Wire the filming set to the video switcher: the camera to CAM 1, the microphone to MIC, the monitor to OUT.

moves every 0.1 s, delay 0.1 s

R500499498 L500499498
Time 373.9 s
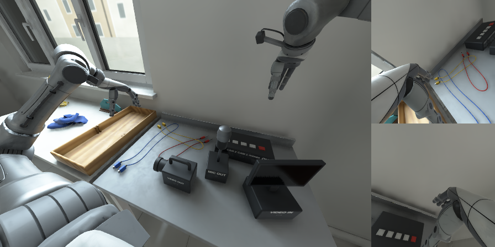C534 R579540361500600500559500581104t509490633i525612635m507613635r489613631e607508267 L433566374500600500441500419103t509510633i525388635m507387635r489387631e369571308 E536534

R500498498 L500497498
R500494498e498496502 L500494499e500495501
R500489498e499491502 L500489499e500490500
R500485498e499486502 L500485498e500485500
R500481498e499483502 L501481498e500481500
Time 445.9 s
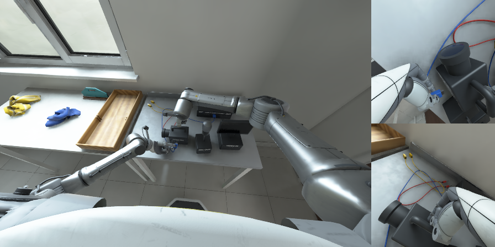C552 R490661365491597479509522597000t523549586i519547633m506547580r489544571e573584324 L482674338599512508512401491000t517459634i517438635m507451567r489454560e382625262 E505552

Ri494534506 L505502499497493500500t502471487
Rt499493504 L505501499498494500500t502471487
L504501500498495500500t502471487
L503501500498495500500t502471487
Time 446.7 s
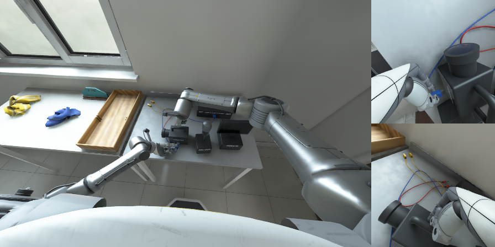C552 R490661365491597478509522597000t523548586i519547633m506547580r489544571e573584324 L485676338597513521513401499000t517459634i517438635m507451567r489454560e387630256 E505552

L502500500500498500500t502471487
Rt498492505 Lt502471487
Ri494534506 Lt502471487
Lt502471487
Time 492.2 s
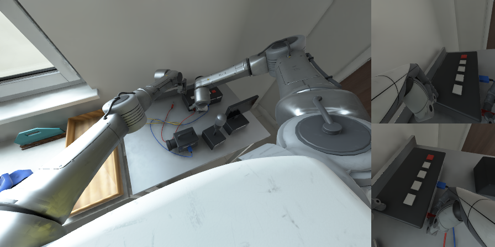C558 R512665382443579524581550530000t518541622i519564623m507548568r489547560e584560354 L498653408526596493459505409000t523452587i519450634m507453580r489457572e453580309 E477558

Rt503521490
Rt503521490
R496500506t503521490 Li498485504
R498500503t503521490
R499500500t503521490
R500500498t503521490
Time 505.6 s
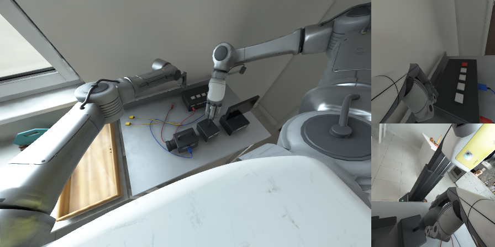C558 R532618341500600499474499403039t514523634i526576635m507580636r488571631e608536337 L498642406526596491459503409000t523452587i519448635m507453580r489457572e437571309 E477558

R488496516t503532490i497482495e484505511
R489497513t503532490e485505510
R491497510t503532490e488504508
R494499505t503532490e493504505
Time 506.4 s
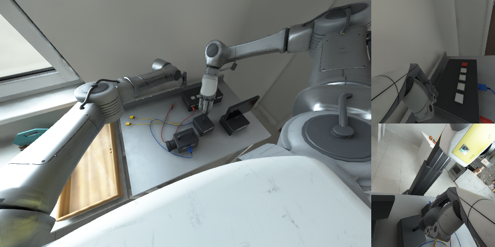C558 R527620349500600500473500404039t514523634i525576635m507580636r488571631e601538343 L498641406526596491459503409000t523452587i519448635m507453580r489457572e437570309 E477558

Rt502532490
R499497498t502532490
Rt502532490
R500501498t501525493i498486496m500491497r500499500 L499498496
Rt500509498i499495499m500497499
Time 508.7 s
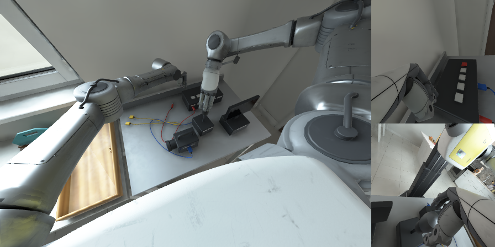C558 R527611350499600500473500404071t511507634i525594636m507595636r488594631e602535342 L498641406526596491459503409000t523452587i519448635m507453580r489457572e437571310 E477558

R499471499
R499481499
R499492498
hold
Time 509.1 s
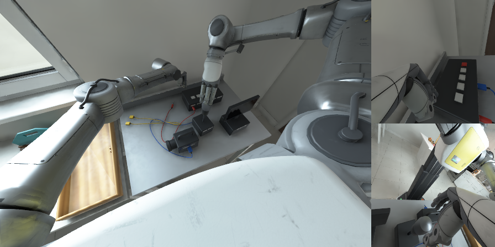C558 R527602350499600500473500404071t511507634i525594636m507595636r488594631e604531341 L498641406526596491459503409000t523452587i519448635m507453580r489457572e437571310 E477558

hold
hold
Rt500498500i499503500m499494498r500499500
Rt499493501i497509501m498476489r500483496
Rt498487500i494513500m499461470r499461480
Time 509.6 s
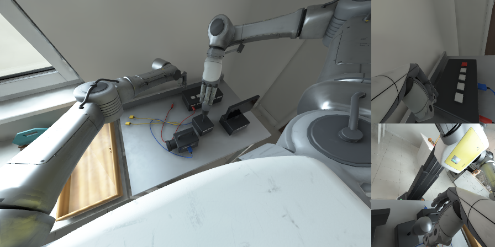C558 R527602350500600500473500404071t511506634i524596636m506590634r488593631e604530341 L498641406526596491459503409000t523452587i519448635m507453580r489457572e437571310 E477558

Rt498486499i494510499m501463457r500454455
Ri495508498m501479460r502472451
Rm501493482r502490468
Rm501498492
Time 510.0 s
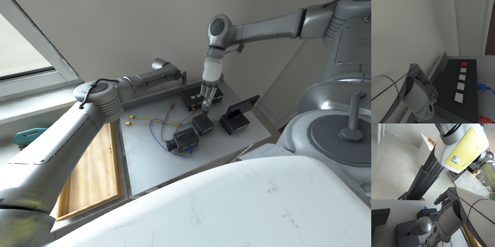C558 R527602350500600500473500404072t509491633i517611635m506548586r489544581e604530341 L498641406526596491459503409000t523452587i519448635m507453580r489457572e437571310 E477558

Rt500499500m500500496r500499494
Rr500500496
Rt500501500i500496501
R495501499500497499500t501505501i500492501 L489498490499500497500
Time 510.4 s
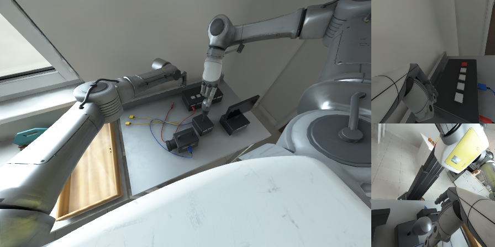C558 R527602350500600500473500404074t509490633i516612634m506547581r489543572e604530341 L498641406526596491459503409000t523452587i519448635m507453580r489457572e437571310 E477558

R488503501501492497500t501508501i500489501 L475497480497500493500
R479506501502487496500t502509500i500490500 L462496471496501488500e439506487
R474508501503484496500t502510500i500490499 L456495464496502485500e434508481
R473510500503483495500t502510499i500490495 L456493460496502483500
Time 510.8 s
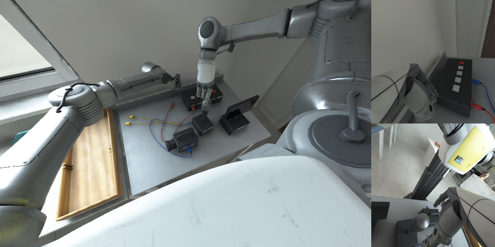C558 R521605350503600502486502401057t510500634i516598635m506547581r489543572e596532345 L488641398537592488459504409000t523452587i519448635m507453580r489457572e420572307 E477558

R474510499503482495500t502510496i500490492 L458492458497501483500
R474512498503482495500t503510492i500491490 L460490458499501483500
R472514499504482495500t502509490i500491493 L461489457500501483500
R471515499504482495500t502509493i500491497 L461489457502501484500e454523454
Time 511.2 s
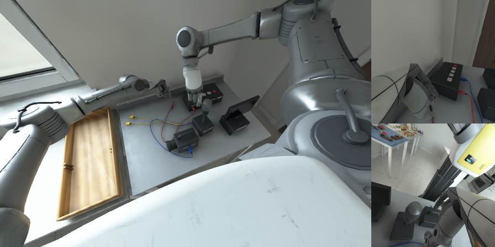C558 R511610351509599507512506401035t513514628i517584625m506547581r489543572e580535353 L473637382556581486460512409000t523452587i519448635m507453580r489457572e394578294 E477558

R470516500504481496500t502510496i501490499 L460488457503500485500
R471518501504481496500i501495500 L460488458504500487500
R471520503504482495500t501505500i501495500 L460489457504499489500
R473522506504482495500t500504500 L461490458505499490500
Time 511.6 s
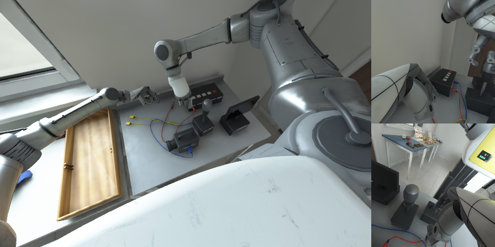C558 R500618352512598515538509408020t515524622i518574624m506547580r489543572e561538358 L457633366571570491464525410000t523452587i519448635m507453580r489457572e375586273 E477558

R475524510504482495500t501505500i500497500 L462490458506498491500e476517446
R478525513505481496500 L463490457506498493500
R480526516505481496500t500503499i500496499m500500499r500500499 L463490457506498495500
R482526518505482496500t500501500i500500499m501500500 L464490456505498496500
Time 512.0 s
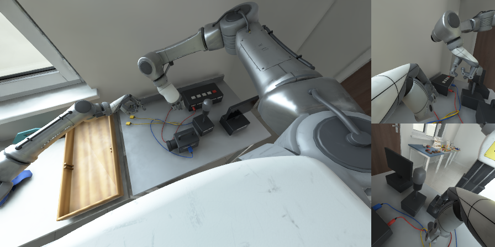C558 R489628358514596523562510422014t516530622i518571624m506547580r489543572e542543358 L442628349578563499470536412000t523452587i519448635m507453580r489457572e364591250 E477558

R485527520505482495500i500501500m501500500 L466490456505499497500
R488527521505481495500i500501500m500500501 L468489455505499499500e489498448
R489526521504481495500r500500501 L469488455505498500500e490493448
R490526521504482496500 L470487454505498501500e491489448
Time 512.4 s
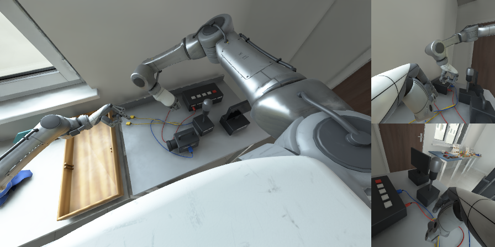C558 R483639367514594532580508441013t516530622i518571623m507547580r489543571e527549356 L428625332579561507474543414000t523452587i519448635m507453580r489457572e358593227 E477558

R491527521505482496500 L472487453505499503500
R491525520505482496500 L473485453504500504500
R491523518505483496500 L474483453504501506500
R493520514504485497500 L476483453503501507500
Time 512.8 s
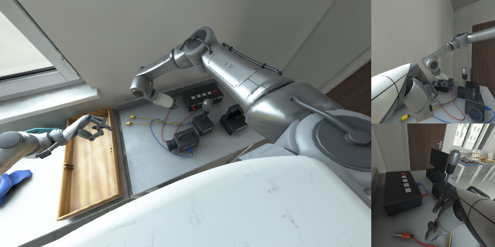C558 R478650376511591540593504463013t516530622i518571623m507547581r489543572e515555352 L416619313575565513474548416000t523452587i519448635m507453580r489457572e355585205 E477558

R495518511503488497500 L477482453502502508500e498464458
R496514509503490498500 L477482453501503510500e499458462
R497511508502492498500 L477481453500505511500e501456464
R498509506502493499500 L478482453499507512500e506466465
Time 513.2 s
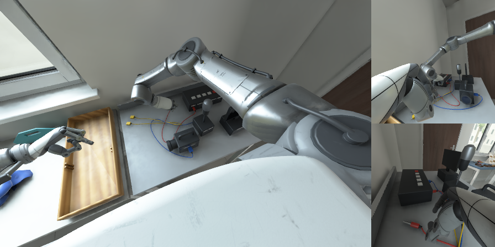C558 R475657381508589545598501479013t516530622i518571623m507547581r489543572e509561348 L405613295566574514466546418000t523452587i519448635m507453580r489457572e354570186 E477558

R498507504502495499500 L478482454498508512500e509474468
R499504502501497500500 L479485456496509512500e509477473
L480487459495509511500
L482489467495508508500
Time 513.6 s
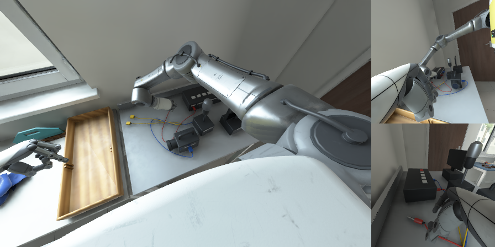C558 R474659383507588547599500485013t516530622i518571623m507547581r489543572e507563347 L395606276553584506451537421000t523452587i519448635m507453580r489457572e357556172 E477558

R502501499 L486492474495507506500
L490494481496506504500
L493495485497505503500
L496497490498503502500
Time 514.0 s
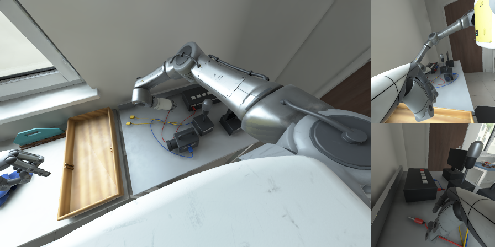C558 R474660383507588547599500485013t516530622i518571623m507547581r489543572e507563347 L389604266547588498442529424000t523452587i519448635m507453580r489457572e360550167 E477558

hold
hold
hold
hold
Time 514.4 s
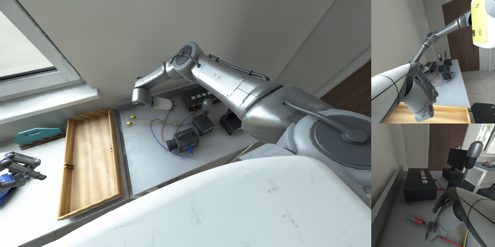C558 R474660383507588547599500485013t516530622i518571623m507547581r489543572e507563347 L388604265546589496440527425000t523452587i519448635m507453580r489457572e360550166 E477558

hold
R502499499 L503499500
R503499500 L504499501
L503499501
L502499500
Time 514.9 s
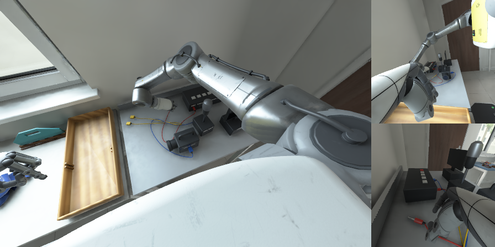C558 R474660383507588547599500485013t516530622i518571623m507547581r489543572e507563347 L388604265546589495440527425000t523452587i519448635m507453580r489457572e360549166 E477558

hold
hold
R504508509503498499500
R507517518505496499500
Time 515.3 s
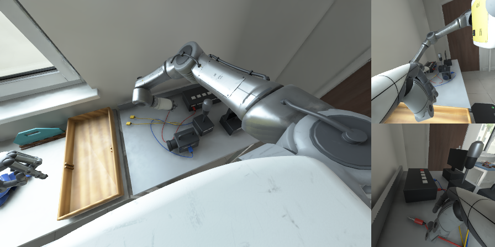C558 R474660383507588547599500485013t516530622i518571623m507547581r489543572e507563347 L388604265546589495440527425000t523452587i519448635m507453580r489457572e360549167 E477558

R507522519505497499500
R505520516504498500500
R504518510
R502515505
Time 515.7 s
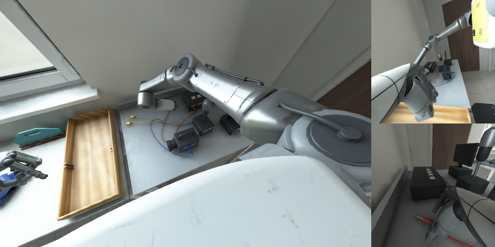C558 R476669391506585553599500489013t516530622i518571623m507547581r489543572e505571344 L388604265545589495440527425000t523452587i519448635m507453580r489457572e360549166 E477558

R502511502
R502507501
R501504500
hold
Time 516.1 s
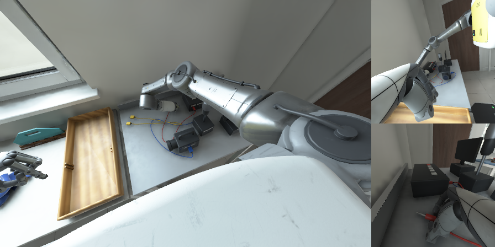C558 R476673392506585553599500489013t516530622i518571623m507547581r489543572e504576342 L388604265546589495440527425000t523452587i519448635m507453580r489457572e360549166 E477558

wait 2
R502499500
R502500500
R502501499
hold
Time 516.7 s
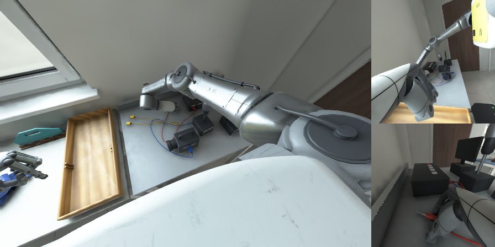C558 R476674393506585553599500489013t516530622i518571623m507547581r489543572e504576342 L388604265546589495440527425000t523452587i519448635m507453580r489457572e360549166 E477558

R501499499
hold
hold
R501500499
R502501499
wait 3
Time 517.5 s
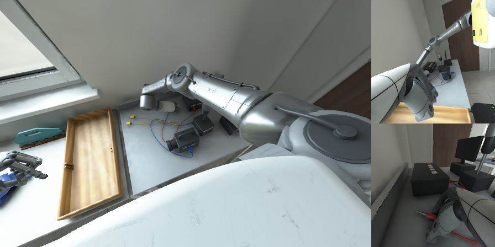C558 R476674393506585553599500489013t516530622i518571623m507547581r489543572e504577342 L388604265546589495440527425000t523452587i519448635m507453580r489457572e360549167 E477558

R501500499t500501500i500499500
Rt500504500i500496500
hold
Rt500504501i500496501
Rt501504501i501496501
R502499500t501504500i501495500
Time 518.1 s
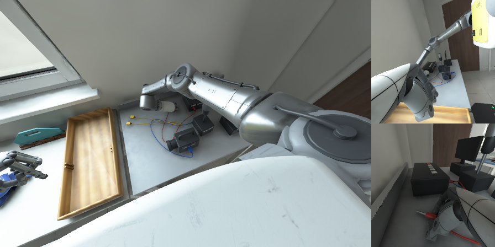C558 R476674392506585553599500489007t517534622i518568623m507547581r489543572e504577341 L388604265546589495440527425000t523452587i519448635m507453580r489457572e360549167 E477558

Rt501505500i501495500
Rt500501500i500499500
Rt500503499i500497498m500500499r500500499
Rt500505498i500495497m500500496r500500497
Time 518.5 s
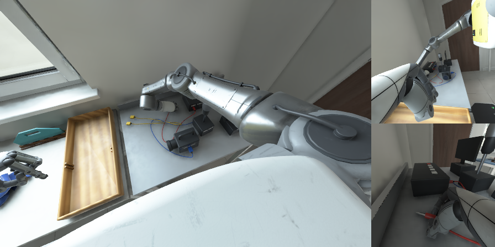C558 R476674392506585553599500489002t517537623i519564624m507547581r489543572e504577342 L388604265546589495440527425000t523452587i519448635m507453580r489457572e360549167 E477558

Rt500505498
Rm500500496r500500497
Rt500504499m500500497r500500497
Rt500503499i500497499m500500497r500500497
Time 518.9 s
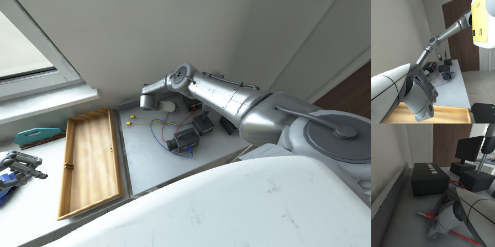C558 R476674392506585553599500489001t518538622i519563623m507547576r489543569e504577341 L388604265546589495440527425000t523452587i519448635m507453580r489457572e360549166 E477558

Rm500500497r500501497
Rt500503499m500500499
hold
hold
R501496499
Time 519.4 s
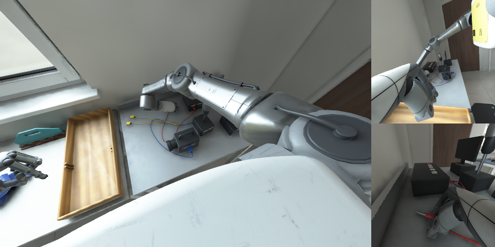C558 R476674392506585553599500489002t518538622i519564624m507547573r489544565e504577341 L388604265546589495440527425000t523452587i519448635m507453580r489457572e360549166 E477558

R501493499
R501489499
R502487499
R502485499
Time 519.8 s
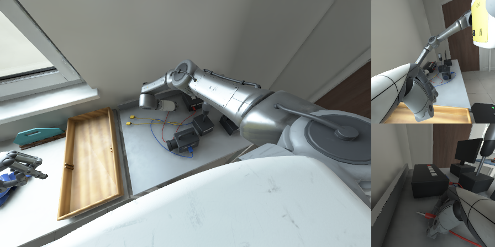C558 R476671392506585553599500489002t518538622i519564624m507547573r489544565e505575343 L388604265546589495440527425000t523452587i519448635m507453580r489457572e360549166 E477558

R502485500
R501489500
hold
hold
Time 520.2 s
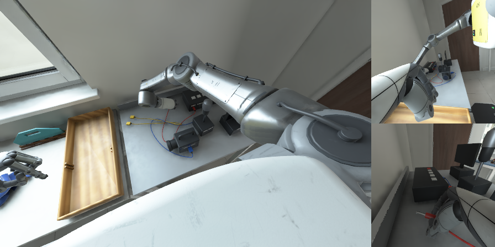C558 R476667392506585553599500489002t518538622i519564624m507547573r489544565e506570345 L388604265546589495440527425000t523452587i519448635m507453580r489457572e360549166 E477558

hold
R504483490494499502500t500506499i501494498r500500501 L513504511501502498500e491499517
R507467480488499505500t500509497i502491496m500501499r500501499 L525509523503504496500
R510457474484499507500t500511496i502489495m500501497r500501498 L533512532504506495500
R510459468482500508500t500513495i502487494r500501497 L538513536504506495500
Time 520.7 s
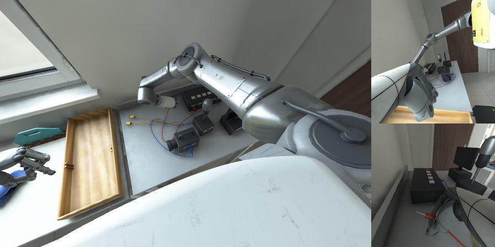C558 R477660388503588547600502490001t518538622i519563624m507547573r489545565e511562350 L393606270548588495439530427000t523452587i519448635m507453580r489457572e357550172 E477558

R509460464483499509500t501515494i503485492m500500497r500501497e538463516 L540514539504506495500
R509464463483499510500t501517493i503484491m500501498e538469513 L540514539504506495500
R509468461484499512500t501519492i503482490m500501498e541475510 L541514539504506496500
R509471461485499513500t502521491i504480488e542481508 L541513540504505497500
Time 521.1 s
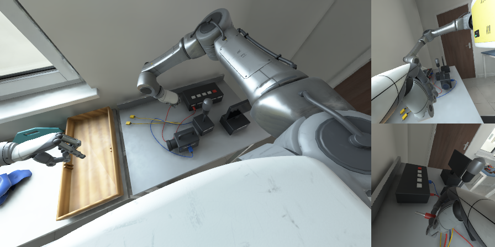C558 R480644373490596525599513491000t518539622i519562623m507548569r489546561e527545357 L408611285554584494435537434000t523452587i519448635m507453580r489457572e353569188 E477558

R509476460486498514500t501521491e542486505 L542514539503504498500
R509478461487498515500t501521491 L543513538503504498500
R510483461488498516500t501521491 L543514537502505498500
R510484463490498517500t501520491 L543512537502505499500
